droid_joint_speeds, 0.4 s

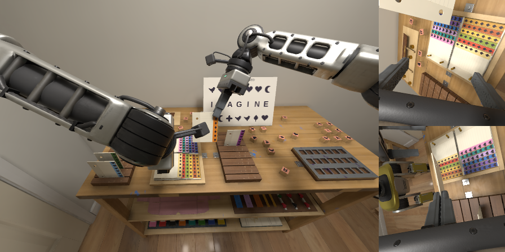R joints 101 33 -92 78 -48 94 -37, 446 -98 206, -37 41 -84, 91 -1 -41, 1. L joints 114 21 -107 136 63 -85 27, 376 49 151, 64 -1 -77, -77 1 -64, 110. Torso joints 407. Base. Head -2 40. Camera 125 -3 430, 76 -3 -65, -3 -100 0

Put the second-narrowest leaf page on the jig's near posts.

[-0.27, -0.73, -0.05, -0.84, 0.29, 0.24, 0.06, 1.00, 0.03, -0.10, -0.07, 0.09, -0.25, -0.17, 0.22, 0.00, 0.000, 0.000, 0.000, 0.000, 0.00, 0.00]
